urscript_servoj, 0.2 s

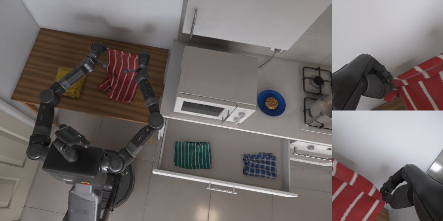R joints 105 37 -91 67 40 -30 62, 806 -230 1005, 61 13 -78, 79 -1 61, 0, tips 12 39 124, 24 49 125, 5 55 126, -10 43 56, -22 42 51. L joints 101 9 -83 50 29 -39 65, 828 31 1006, 61 -15 -78, -79 2 -62, 0, tips 14 -38 124, 21 -53 126, 3 -52 126, -13 -47 122, -28 -49 109. Torso joints 182. Base. Camera -76 -457 2441, 34 0 -94, 14 -99 5
servoj([1.8258, 0.6399, -1.5945, 1.1684, 0.6938, -0.5282, 1.0860]) # right
rq_move(255) # right
set_thumb([0.012, 0.039, 0.124]) # right
set_index([0.024, 0.049, 0.125]) # right
set_middle([0.005, 0.055, 0.126]) # right
set_ring([-0.010, 0.043, 0.056]) # right
set_little([-0.022, 0.042, 0.051]) # right
servoj([1.7573, 0.1629, -1.4423, 0.8696, 0.5098, -0.6737, 1.1428]) # left
rq_move(255) # left
set_thumb([0.014, -0.038, 0.124]) # left
set_index([0.021, -0.053, 0.126]) # left
set_middle([0.003, -0.052, 0.126]) # left
set_ring([-0.013, -0.047, 0.122]) # left
set_little([-0.028, -0.049, 0.109]) # left
set_torso([0.182])
set_base([0.000, 0.000, 0.0000])

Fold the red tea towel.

servoj([1.7970, 0.6299, -1.5954, 1.1458, 0.6915, -0.5144, 1.0792]) # right
set_thumb([0.020, 0.076, 0.104]) # right
set_index([0.018, 0.032, 0.116]) # right
set_middle([0.005, 0.036, 0.115]) # right
set_little([-0.021, 0.041, 0.052]) # right
servoj([1.7316, 0.1292, -1.4417, 0.7902, 0.5155, -0.6268, 1.1202]) # left
set_thumb([0.020, -0.076, 0.104]) # left
set_index([0.019, -0.030, 0.115]) # left
set_middle([0.005, -0.041, 0.119]) # left
set_base([0.000, 0.000, -0.0003])
